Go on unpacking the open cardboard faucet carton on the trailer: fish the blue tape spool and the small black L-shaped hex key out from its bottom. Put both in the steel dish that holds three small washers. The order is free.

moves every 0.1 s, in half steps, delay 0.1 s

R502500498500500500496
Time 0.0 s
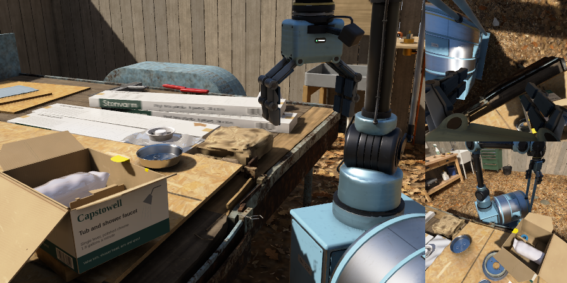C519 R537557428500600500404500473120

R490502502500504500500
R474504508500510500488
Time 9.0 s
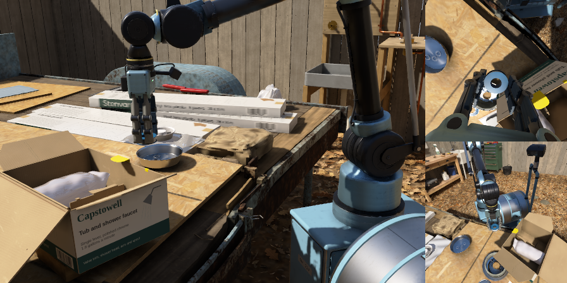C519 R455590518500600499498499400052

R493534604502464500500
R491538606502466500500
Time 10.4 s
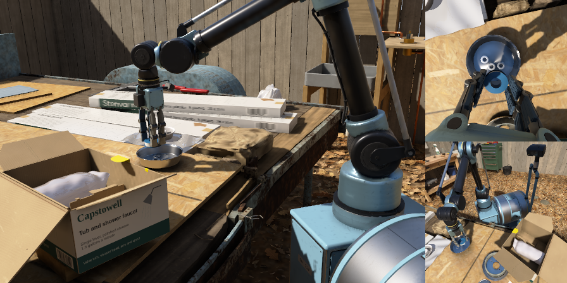C519 R451617579500600500557500418052

R500524508
R500510500
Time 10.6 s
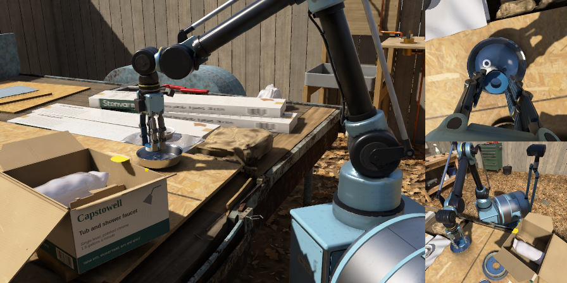C519 R451619580500600500557500418052

hold
hold
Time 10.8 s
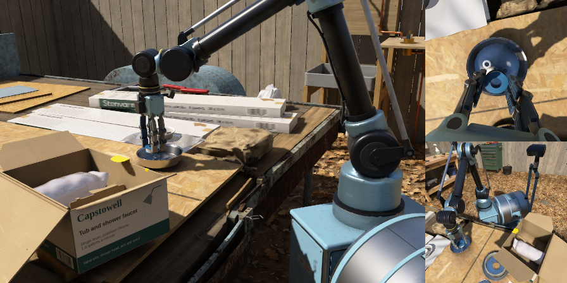C519 R451620580500600500557500418052

hold
R500512502
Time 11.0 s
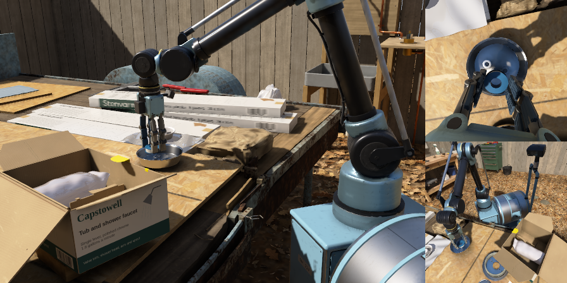C519 R451620580500600500557500418052

R500526504
R500532504
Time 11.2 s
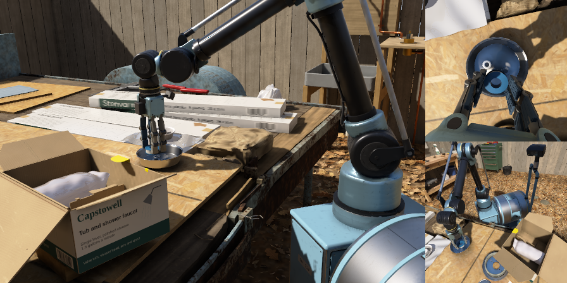C519 R451623581500600500557500418052

R502528502
R502524502
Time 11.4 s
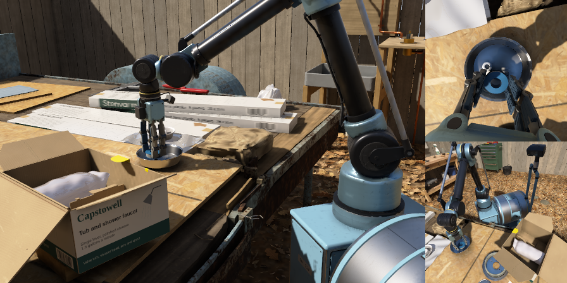C519 R451626581500600500557500418052

R500518500
R500510498
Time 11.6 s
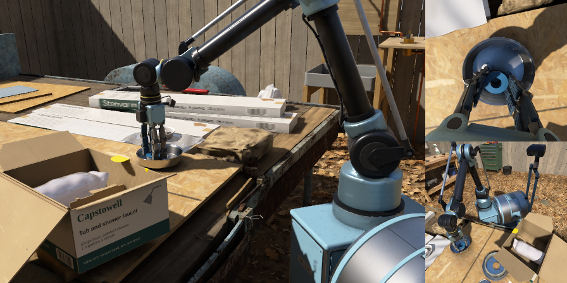C519 R451628582500600500557500418052

R500502498500500500510
R500500498500500500509
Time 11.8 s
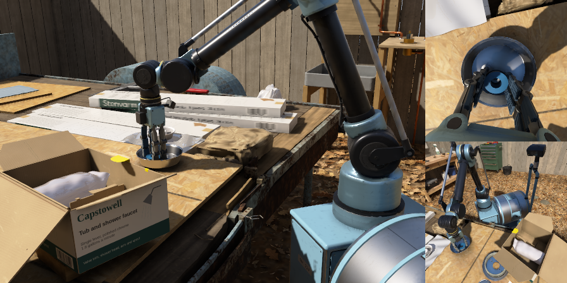C519 R451629582500600500557500418055

hold
hold
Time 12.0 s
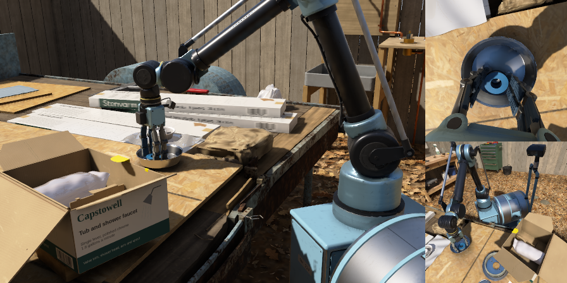C519 R451629582500600500557500418061

hold
hold
R502478496
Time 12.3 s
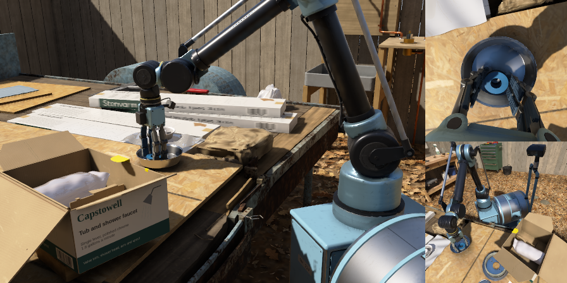C519 R451629582500600500557500418061

R500458492
R500444482
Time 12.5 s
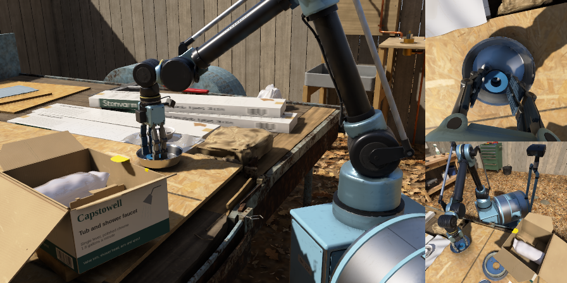C519 R451625581500600500557500418061

R498442474
R498454472500494500500
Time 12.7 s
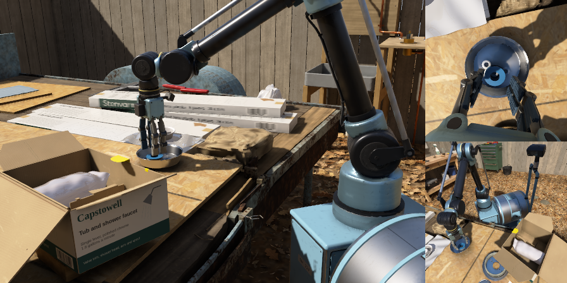C519 R451621579500600500557500418061

R496470476500486500496
R496474468500480500500
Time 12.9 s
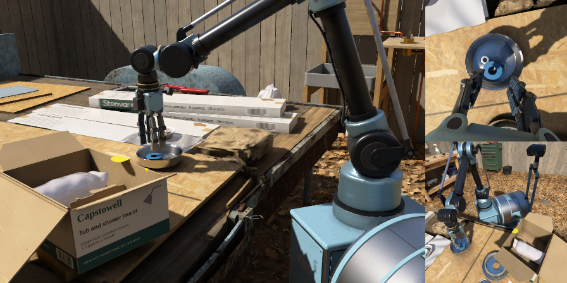C519 R450616576500600500561500421060

R496468454500474500494
R494460436500468500500
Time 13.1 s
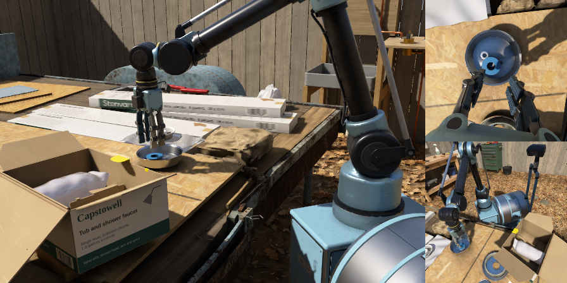C519 R450613572500600500568500426054

R490452422500464500497
R490448414500462500500
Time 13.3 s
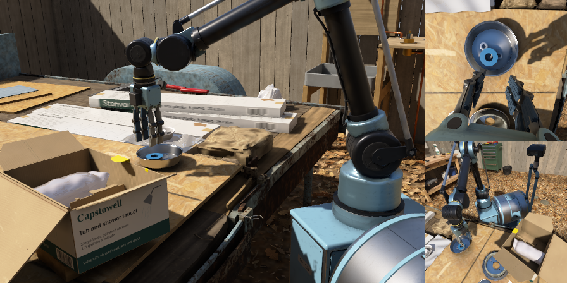C519 R449609567500600500574500433051

R490448410500460500497
R490448410498460500500
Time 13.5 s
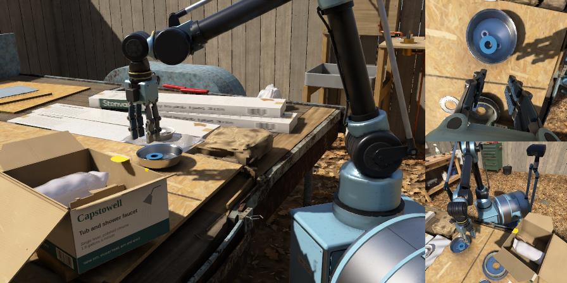C519 R448603555500600501585500448047

R490448410498462500497
R490452408498462500500
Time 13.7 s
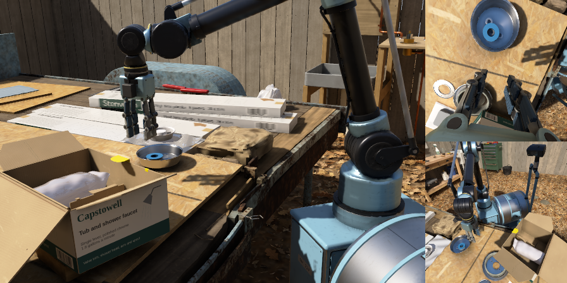C519 R446597546500600500592500460044

R490456404500462502496
R488460402500462502500
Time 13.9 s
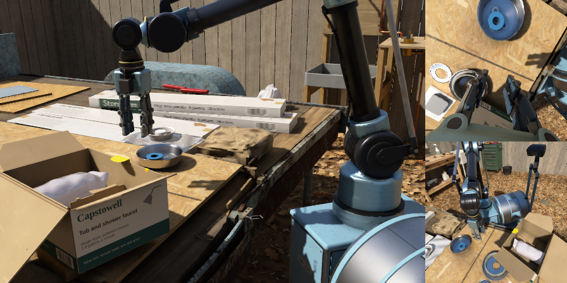C519 R445593536500600501596500473040

R490462400498462500500
R487468398498460500500
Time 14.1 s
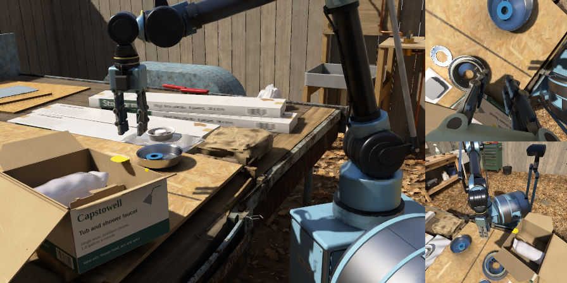C519 R444589529500600501599500483040

R487472394498460500496
R485478390498462500500
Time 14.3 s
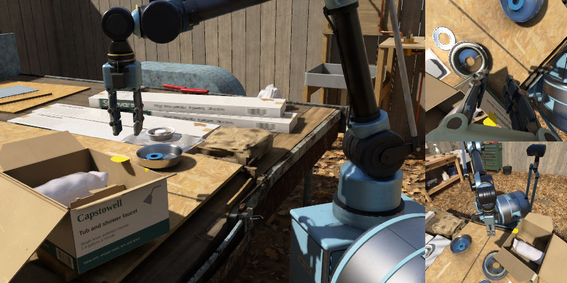C519 R443586518500600501600500498038

R485482388498462500500
R485488388500462500500
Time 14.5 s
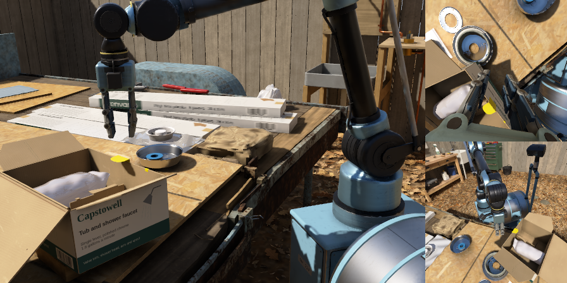C519 R441584504500600500599500515036

R485490386500464500496
R485494386498464500500
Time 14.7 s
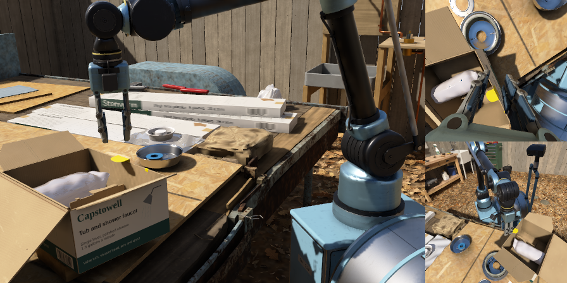C519 R440582492500600501596500528032

R485494386498464500500
R485494386498464500500
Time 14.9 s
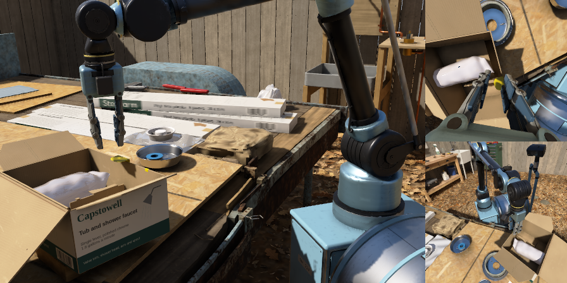C519 R438582481500600501591500541032

R485496386498464500495
R485498392498464500500
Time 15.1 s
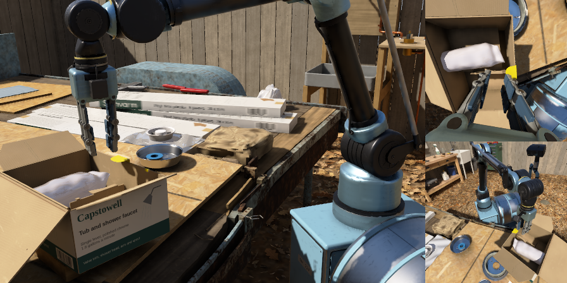C519 R437581472500600501587499550029

R488502400498464500500
R490508424498468500500
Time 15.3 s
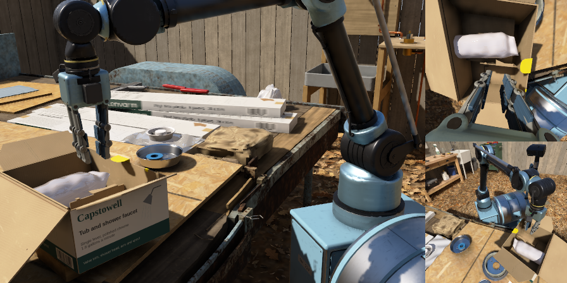C519 R436581458500600500578499563027

R492516446498476502500
R494530460498486502500
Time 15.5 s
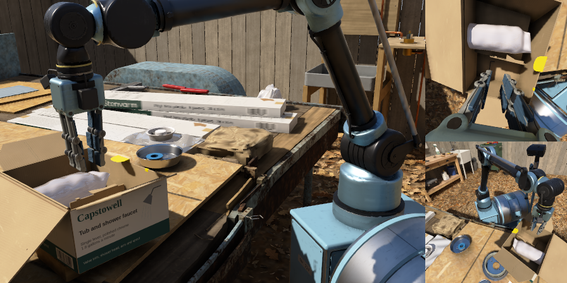C519 R435583453500600500571500570027

R496548462
R496572472
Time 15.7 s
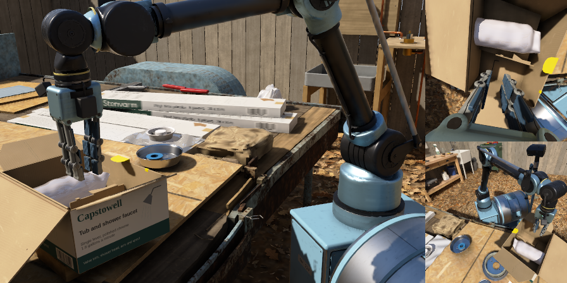C519 R434588449500600500569500572027

R498592482
R500600492
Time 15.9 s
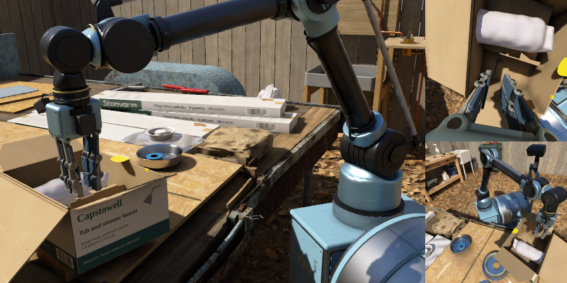C519 R434597447500600500569501572027

R500598496
R498586500
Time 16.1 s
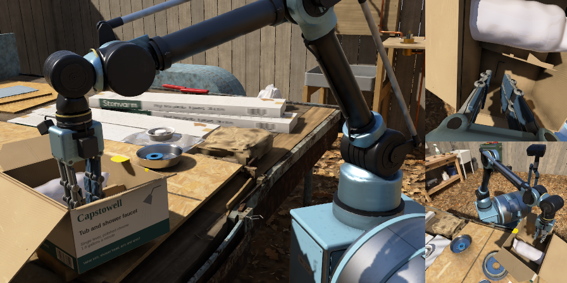C519 R434605446499600499570501572027

R500568500
R500544498
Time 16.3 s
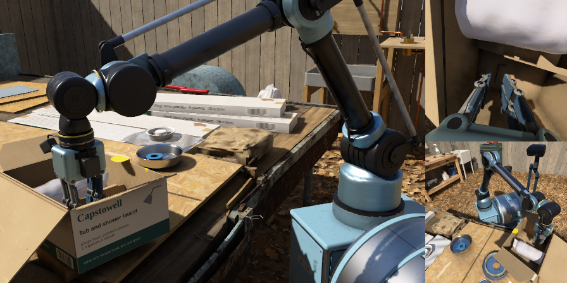C519 R434615447499600499570501572027

R502526498
R500510498
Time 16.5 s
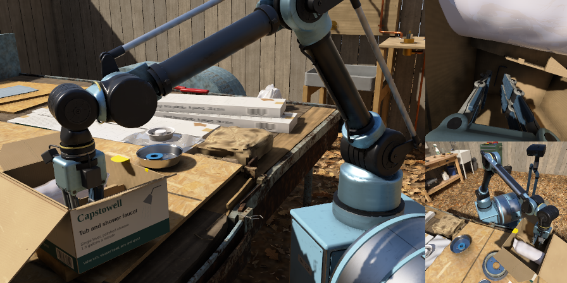C519 R434618446500600499570501572027

hold
hold
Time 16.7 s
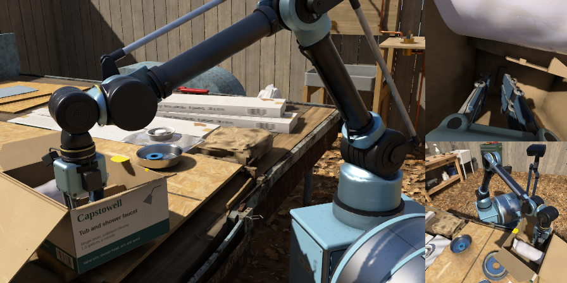C519 R434619446500600499570501572027

hold
R498512500502502500490
R496522502502504500489
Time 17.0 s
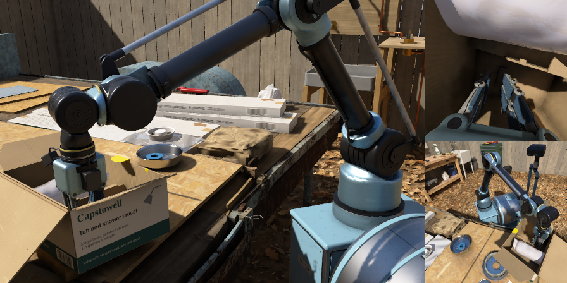C519 R434620447500600500570500571026

R496524502
R498518502500502500500
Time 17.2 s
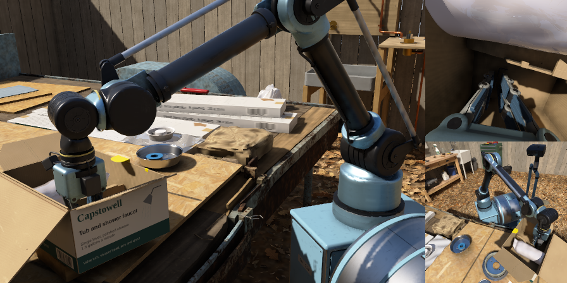C519 R433622447500600500571500571016

R500518498
R500516498
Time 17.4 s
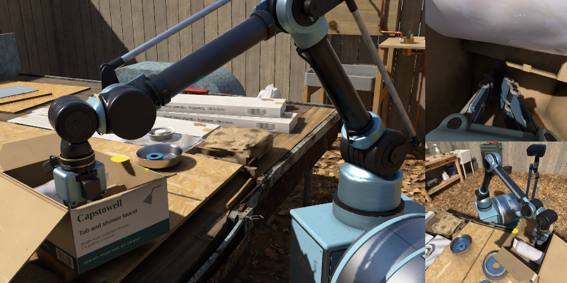C519 R433624447500600500571500570016

R500510498
R500508498500500500492
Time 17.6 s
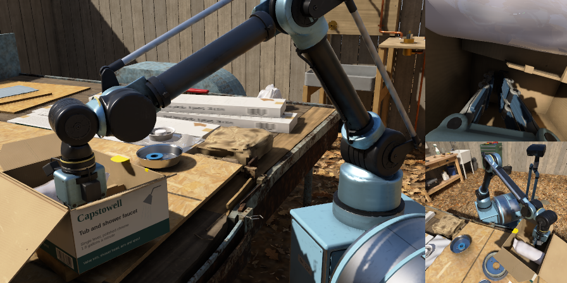C519 R433625447500600500571500570016

R500510498500500500492
R500512498500500500492
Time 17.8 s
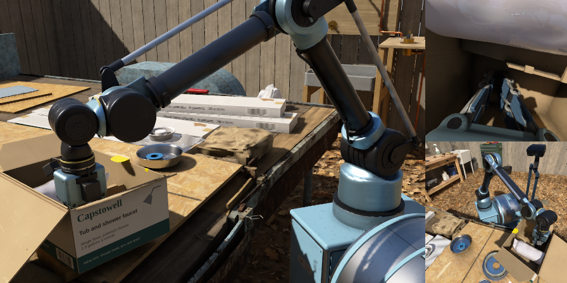C519 R433625447500600500571500570007

hold
R500510498500500500495
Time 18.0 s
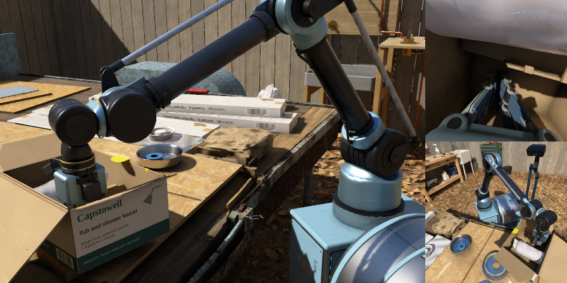C519 R433625447500600500571500570007

hold
hold
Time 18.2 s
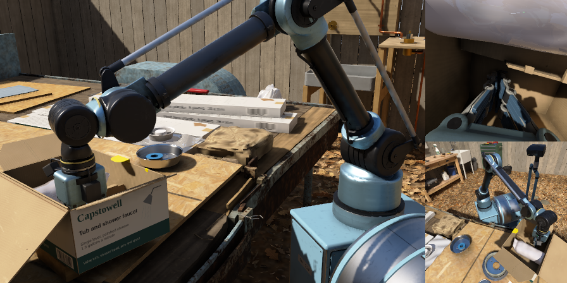C519 R433625447500600500571500570003

R500492498
R500470498
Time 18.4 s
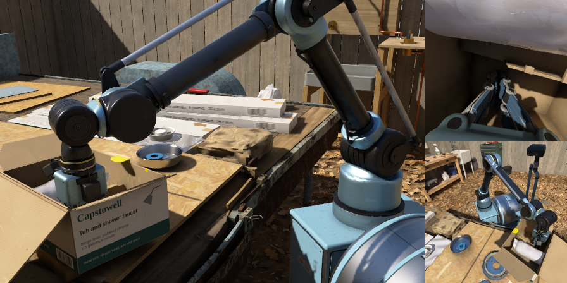C519 R433625447500600500571500570003

R502438498
R502416498
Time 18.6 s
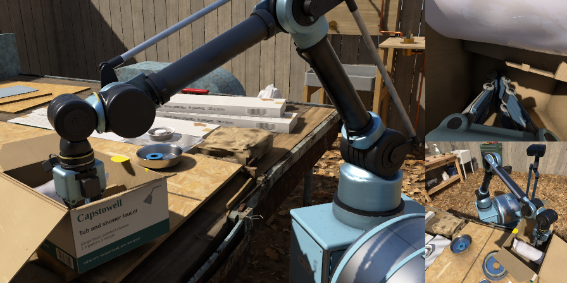C519 R433619447500600500571500570003

R500400498
R500390500
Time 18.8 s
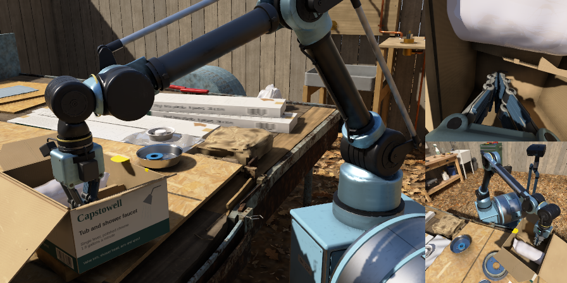C519 R433609447500600500571500570003

R504386502
R510390508
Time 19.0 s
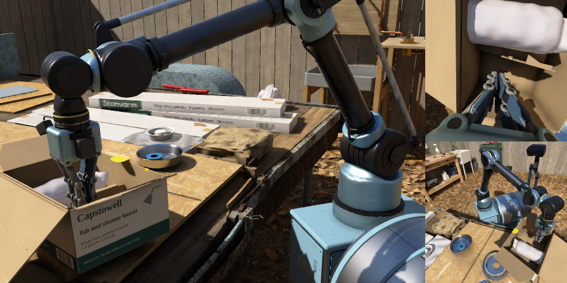C519 R433600447500600500571500570003

R522408528
R536430550500502500500
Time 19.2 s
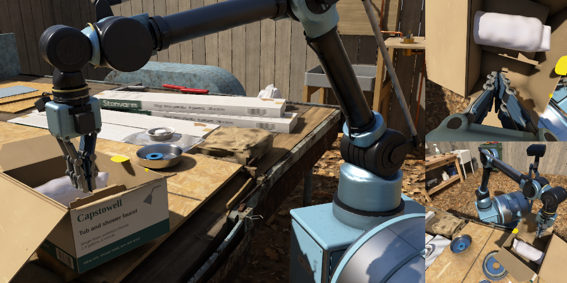C519 R435587450500600500571500570003

R552460572500504500500
R562482582500504500500
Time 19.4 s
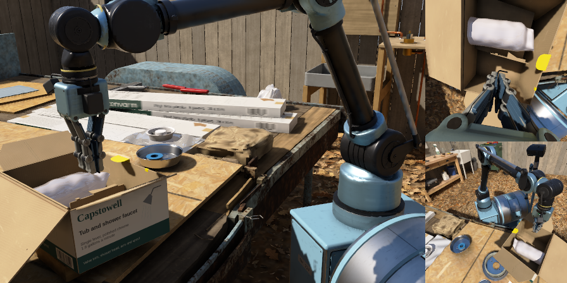C519 R439583455500600500572500570003

R564496590500504500500
R562500594502504500500
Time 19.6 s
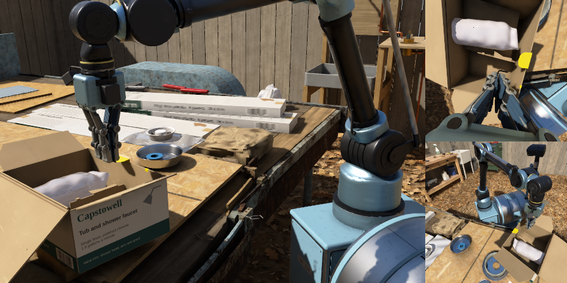C519 R447582467500600499573501568003

R554502596502504500500
R546504600502504498500
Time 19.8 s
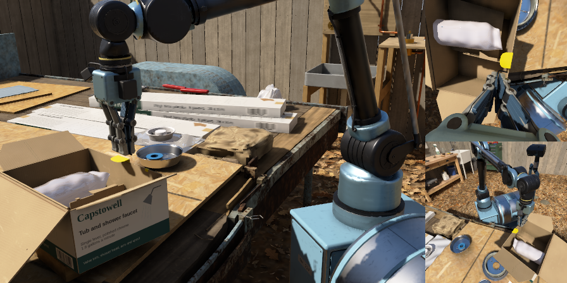C519 R453582477499600499574501567003

R535508604502504498500
R525512606
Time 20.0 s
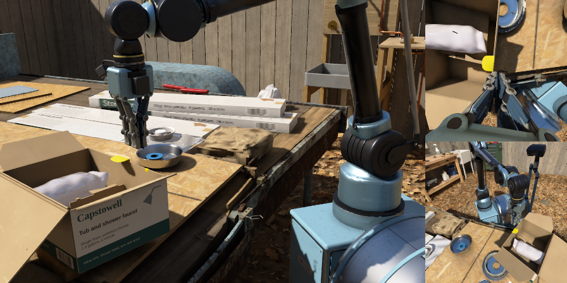C519 R456583485500600499575501566003

R515518608502504500500
R507522608
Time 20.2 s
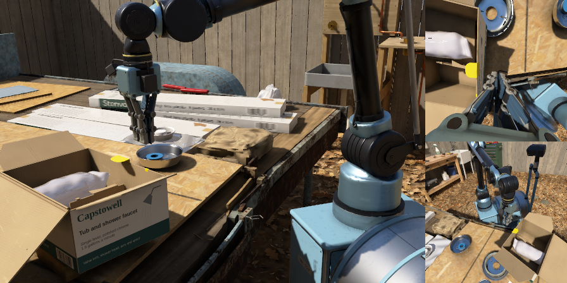C519 R458585499500600499576501565003

R505524608502504500500
R505526606
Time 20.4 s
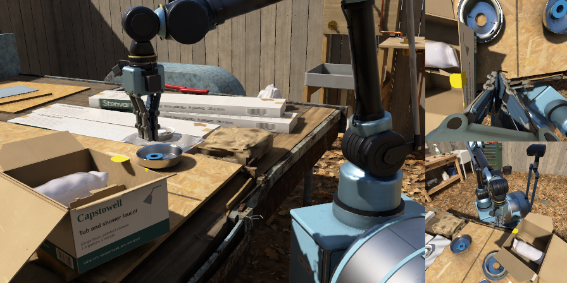C519 R459587510500600499577501564003

R507530606502504500500
R505532606502504500500
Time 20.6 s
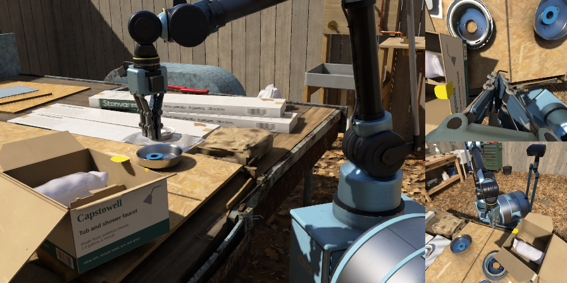C519 R459591522500600499577501563003

R505534606502504500500
R505534606502504500500
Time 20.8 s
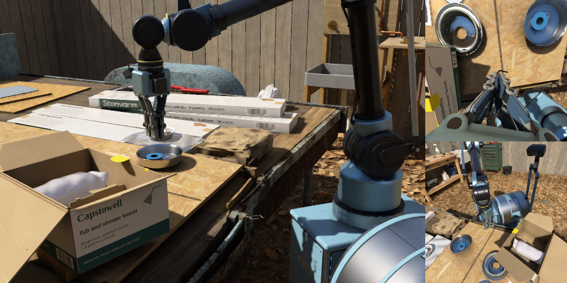C519 R460594533500600499578501562003

R505536606502504500500
R503536604502504498500
